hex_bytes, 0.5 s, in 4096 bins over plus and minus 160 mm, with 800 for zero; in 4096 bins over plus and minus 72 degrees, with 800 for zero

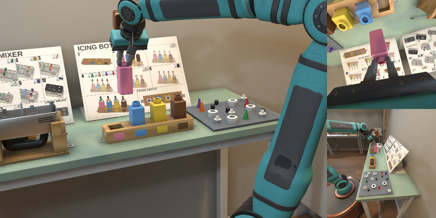R -138 263 1333, -26 80 54, -93 -6 -36, 25. Camera 506, -1 31 95, 100 4 0

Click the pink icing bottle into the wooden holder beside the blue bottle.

AEE92296680780A805FED
